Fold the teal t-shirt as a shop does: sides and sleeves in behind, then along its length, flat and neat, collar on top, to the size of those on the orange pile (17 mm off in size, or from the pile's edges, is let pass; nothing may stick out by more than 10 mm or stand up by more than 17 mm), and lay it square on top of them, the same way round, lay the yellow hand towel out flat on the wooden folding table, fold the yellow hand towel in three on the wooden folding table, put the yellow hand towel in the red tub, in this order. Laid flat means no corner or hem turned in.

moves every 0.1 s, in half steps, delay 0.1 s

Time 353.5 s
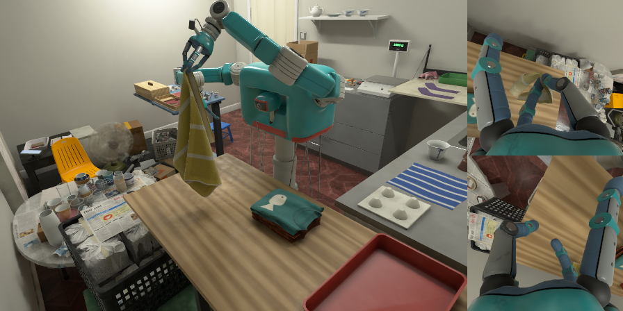C528 R451635586500600500542500409029t500478624i590500614m500521623r404500609e424591654 L457552500439569460427432494000t500501623i575500622m500493625r424500622e538552484

hold
hold
hold
hold
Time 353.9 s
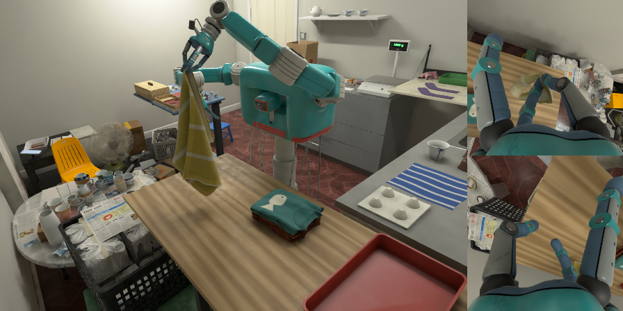C528 R451635586500600500542500409029t500478624i590500614m500521623r404500609e424591654 L457552500439569460427432494000t500501623i575500622m500493625r424500622e538552484

hold
hold
hold
hold
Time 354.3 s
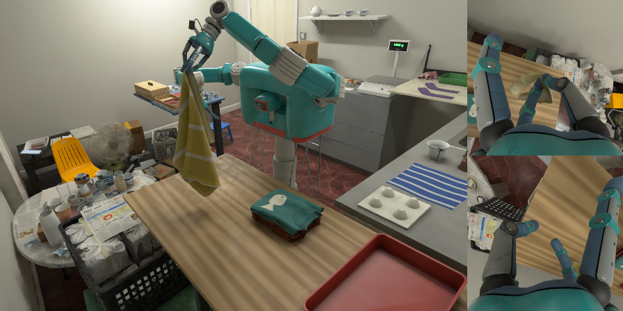C528 R451635586500600500542500409029t500478624i590500614m500521623r404500609e424591654 L457552500439569460427432494000t500501623i575500622m500493625r424500622e538552484

hold
hold
hold
hold
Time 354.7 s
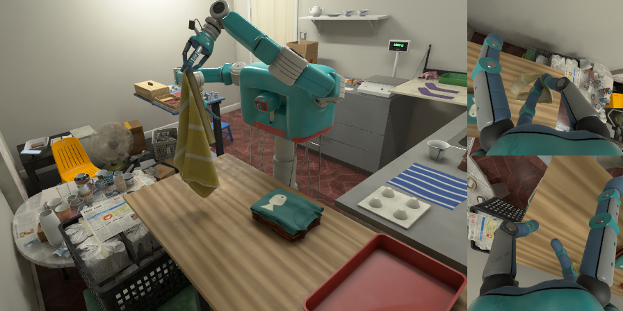C528 R451635586500600500542500409029t500478624i590500614m500521623r404500609e424591654 L457552500439569460427432494000t500501623i575500622m500493625r424500622e538552484

hold
hold
hold
hold
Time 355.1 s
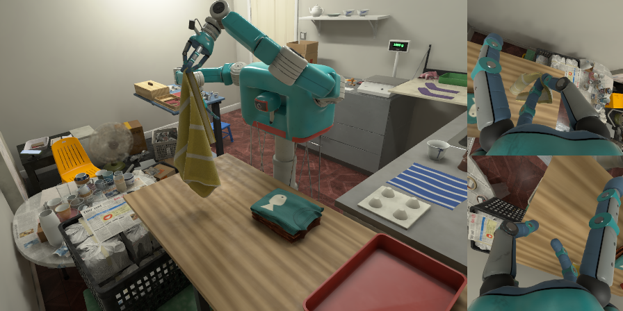C528 R451635586500600500542500409029t500478624i590500614m500521623r404500609e424591654 L457552500439569460427432494000t500501623i575500622m500493625r424500622e538552484

hold
hold
hold
hold
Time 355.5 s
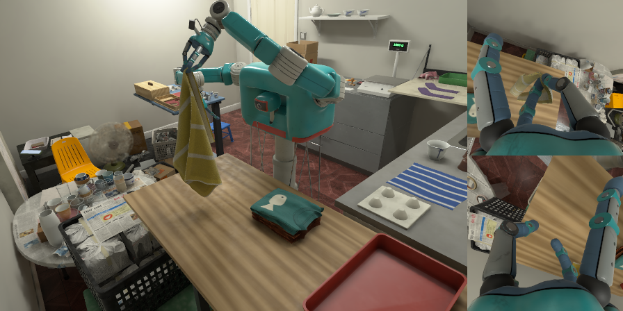C528 R451635586500600500542500409029t500478624i590500614m500521623r404500609e424591654 L457552500439569460427432494000t500501623i575500622m500493625r424500622e538552484

hold
hold
hold
R501506496498498506500t500494500m500506500
R500514490494494511500t500486500m500515500
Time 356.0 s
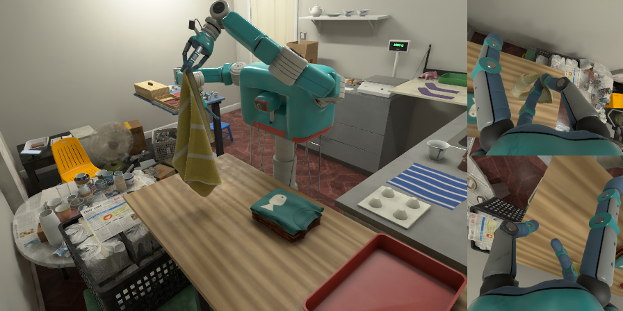C528 R451636586499600499542500409031t500477624i590500614m500522623r404500609e424591653 L457552500439569460427432494000t500501623i575500622m500493625r424500622e538552484

R503520484490492512500t500486500
R501522483489490514500
R502524481490490515500
R502526478489490517500
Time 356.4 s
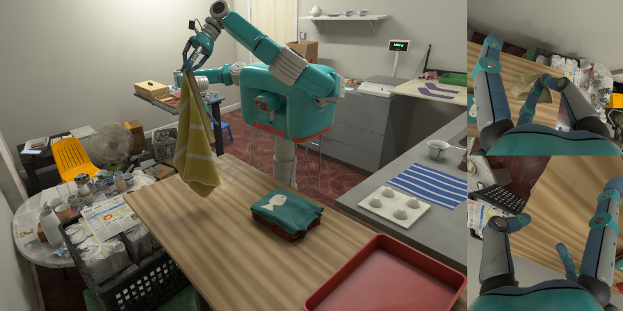C528 R450640582490599493548498412057t500464624i590500614m500535623r404500609e424594652 L457552500439569460427432494000t500501623i575500622m500493625r424500622e538552484

R502526476488488518500
R503526474486486520500
R507526472485486521500
R507524469484486523500
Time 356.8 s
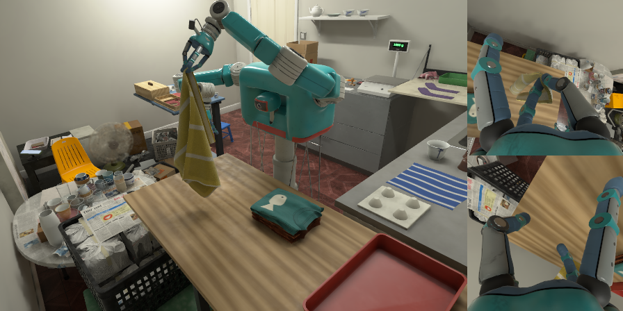C528 R451647576476595480557497418059t500464624i590500614m500536623r404500609e424600647 L457552500439569460427432494000t500501623i575500622m500493625r424500622e538552484

R507522469484484523500
R508518468484484523500
R508512465483484525500
R510508462481484526500
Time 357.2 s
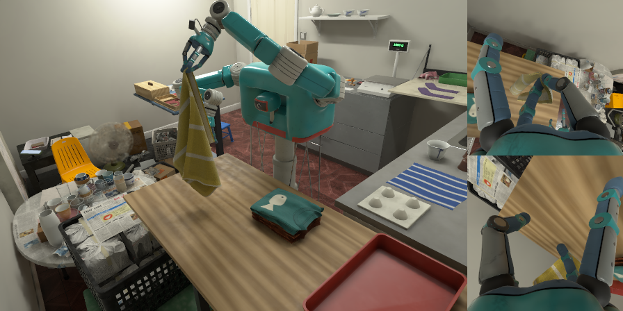C528 R452651568463586466567499425059t500464624i590500614m500536623r404500609e425606642 L457552500439569460427432494000t500501623i575500622m500493625r424500622e538552484

R513502462480486525500
R514498460478486521500
R517498457476486520500
R519498454474486520500
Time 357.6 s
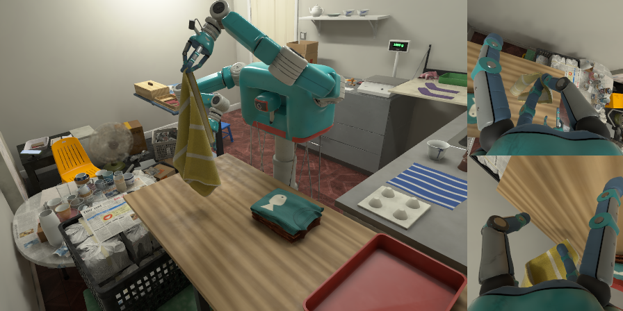C528 R454652558455573448574499433059t500464624i590500614m500536623r404500609e426612636 L457552500439569460427432494000t500501623i575500622m500493625r424500622e538552484

R522494451474486520500
R522494451474488520500
R523494452474488520500
R525494450474486523500
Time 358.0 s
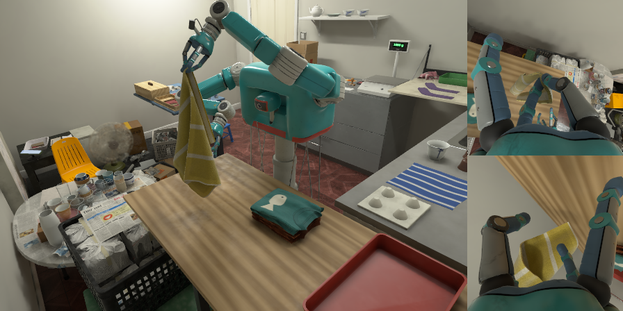C528 R459651547451554431581498441059t500464624i590500614m500536623r404500609e429619630 L457552500439569460427432494000t500501623i575500622m500493625r424500622e538552484

R523492452474486523500
R522492456474486520500
R521488461476490517500
R522484464479496514500e516518467
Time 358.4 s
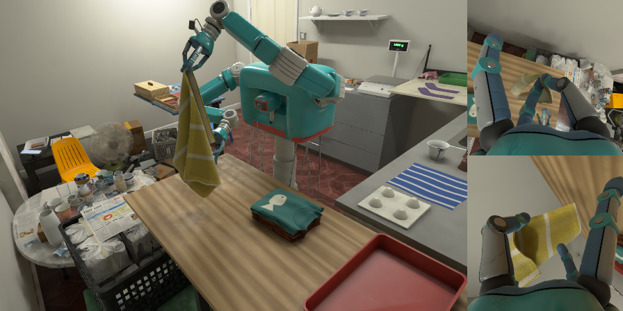C528 R463649537452532419586500449059t500464624i590500614m500536623r404500609e432624625 L457552500439569460427432494000t500501623i575500622m500493625r424500622e538552484

R522480464479498514500e516514464
R520474462477498512500
R518468465478498511500
R518462468481498511500
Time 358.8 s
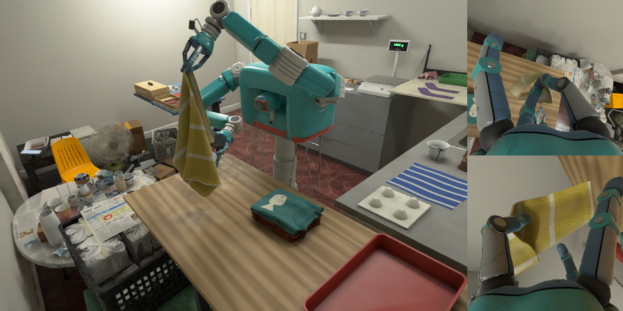C528 R468644529451515414587499450059t500464624i590500614m500536623r404500609e436627618 L457552500439569460427432494000t500501623i575500622m500493625r424500622e538552484

R517458470481498511500
R518458471481500511500
R517458473484500510500
R515458476484498510500e510490469
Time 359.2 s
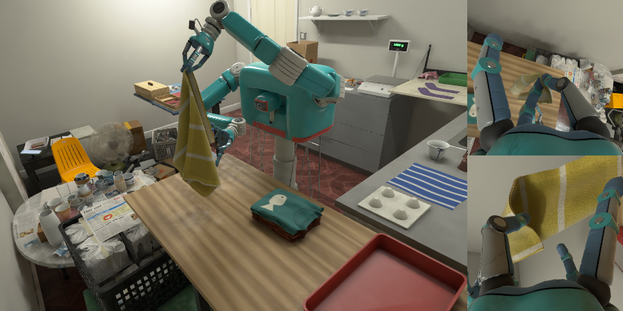C528 R471635522451499413587499451059t500464624i590500614m500536623r404500609e439627611 L457552500439569460427432494000t500501623i575500622m500493625r424500622e538552484

R515458479484498510500e507486472
R514458480485498509500e509488473
R512460482487500507500
R513462484488500506500
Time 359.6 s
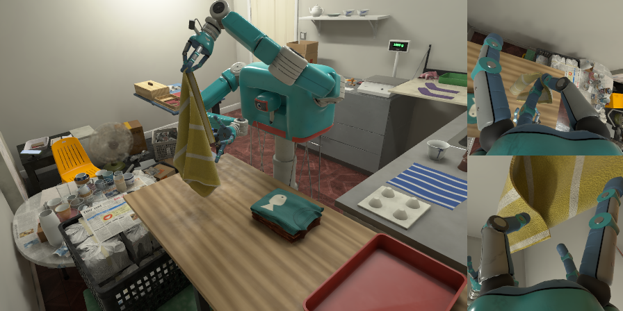C528 R474626518452486413587500451059t500464624i590500614m500536623r404500609e440625605 L457552500439569460427432494000t500501623i575500622m500493625r424500622e538552484

R511468486489498507500
R509472489491498505500
R508482493495500503500
R504490498
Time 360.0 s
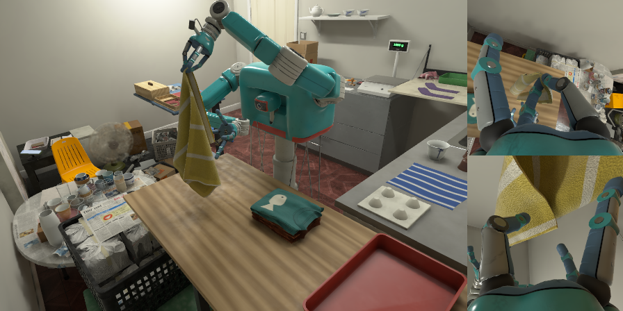C528 R475621515453480414588499452059t500464624i590500614m500536623r404500609e441624603 L457552500439569460427432494000t500501623i575500622m500493625r424500622e538552484

hold
hold
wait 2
R501494493t500506500i506500495m500495500
R499492482
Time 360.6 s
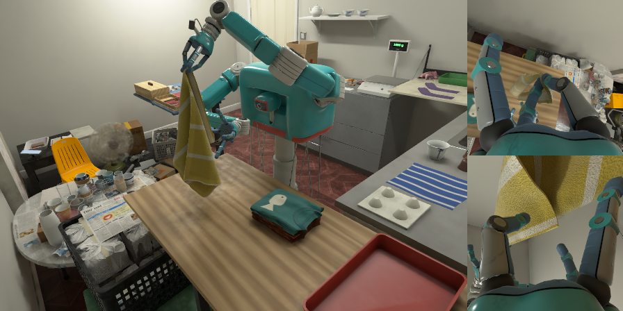C528 R475620515453479414588500452059t500464624i590500614m500536623r404500609e442623602 L457552500439569460427432494000t500501623i575500622m500493625r424500622e538552484

R497488472t500506500m500495500
R492488468t500506500m500494500
R487488469500498500500t500506500m500495500e499482489
R484488472t500506500m500494500
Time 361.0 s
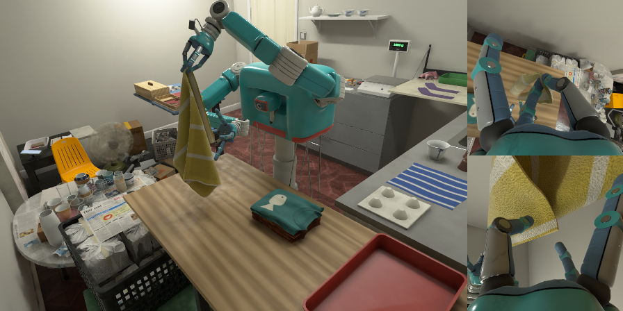C528 R474619508453479414588500452045t500471624i596500609m500530623r404500609e442621599 L457552500439569460427432494000t500501623i575500622m500493625r424500622e538552484

R483490476t500506500m500494500
R487492481t500506500m500494500
R492494491t500506500m500494500
Rt500506500m500494500
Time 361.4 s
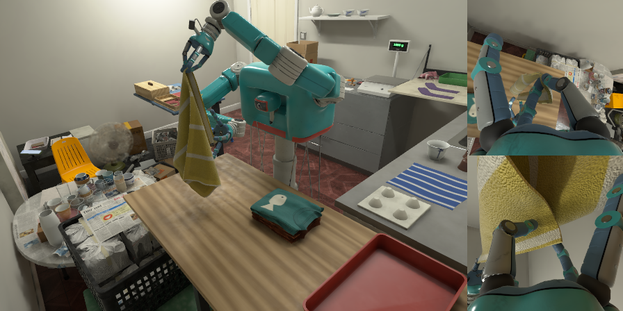C528 R470617503453479414588500452031t500479624i596500609m500524623r404500609e442619598 L457552500439569460427432494000t500501623i575500622m500493625r424500622e538552484

Rt500506500m500494500
Rt500506500m500494500
Rt500506500m500494500
Rt500506499m500494499
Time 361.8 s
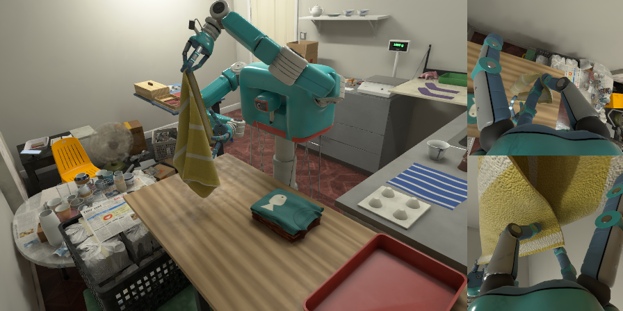C528 R470617503454479414588500453019t500485624i596500609m500518624r404500609e442619598 L457552500439569460427432494000t500501623i575500622m500493625r424500622e538552484

Rt500506499m500494499
Rt500506500m500494500
Rm500495500
Rt500505500m500495500
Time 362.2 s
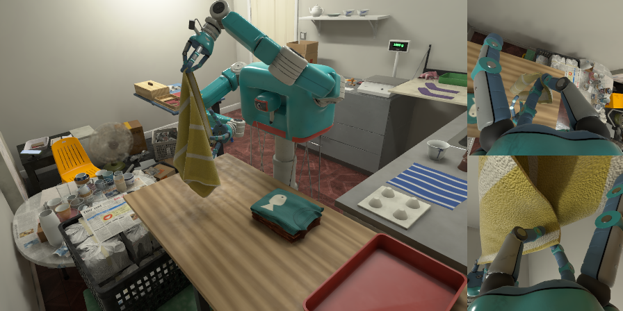C528 R470617503453479414588500453006t500492623i596500609m500512623r404500609e442619598 L457552500439569460427432494000t500501623i575500622m500493625r424500622e538552484

Rt500506500m500494500
Rt500506499m500494499
Rt500507498m500492500
Rt500509495m500486496
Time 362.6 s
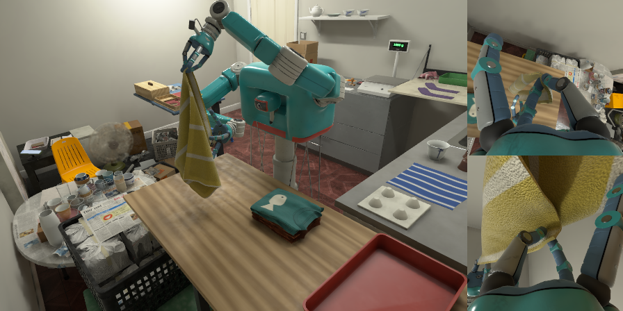C528 R470617503453479414588500453002t500494625i596500609m500510625r404500609e442619598 L457552500439569460427432494000t500501623i575500622m500493625r424500622e538552484

Rt500521487i498500502m500473482r502500502
Rt500531477i495500504m500461464r505500504
Rt500533473i493500506m500459458r507500505
Rr506500505
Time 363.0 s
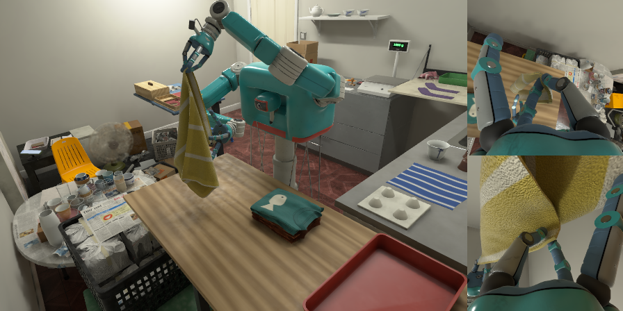C528 R470617503454479414588500453000t500498624i593500611m500508625r407500611e442619598 L457552500439569460427432494000t500501623i575500622m500493625r424500622e538552484

Ri495500504m500460460r505500504
Rt500529475i495500504r506500504
hold
Ri497500502r504500503
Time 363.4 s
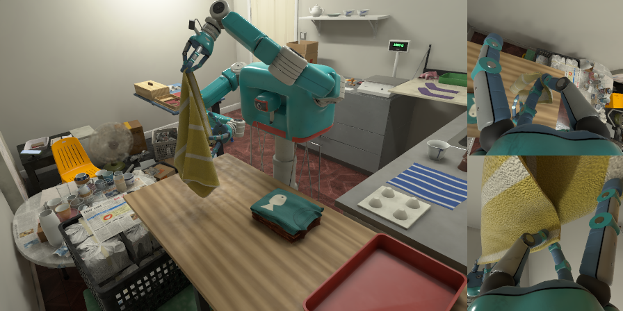C528 R470617503453479414588500452000t500499624i588500615m500507625r412500616e442619598 L457552500439569460427432494000t500501623i575500622m500493625r424500622e538552484

Rr505500503
Rr505500503
Ri498500501r502500501
Rr501500501
